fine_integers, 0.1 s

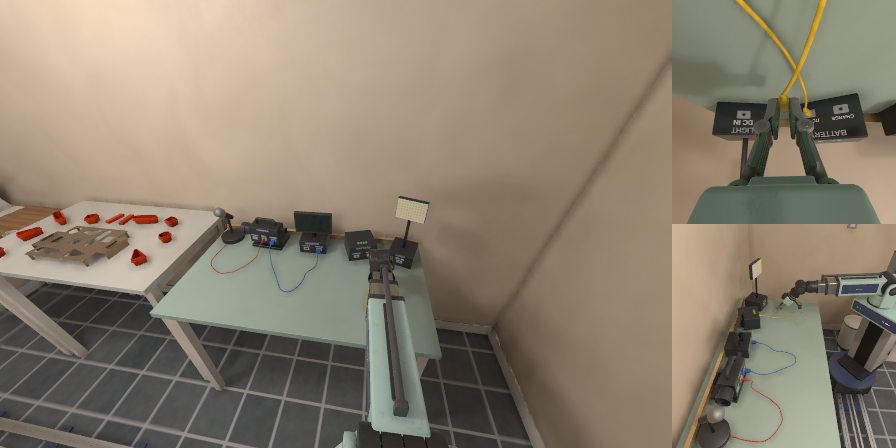R 573 -405 69, 41 -41 -81, 71 71 0, 11. Base. Camera 31 126 819, 71 -41 -57, -50 -86 0
57328,-40464,6875,9765,23557,-3076,1084,0,0,0

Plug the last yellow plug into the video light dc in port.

56256,-47492,5763,11941,22698,-3893,0,0,0,-6
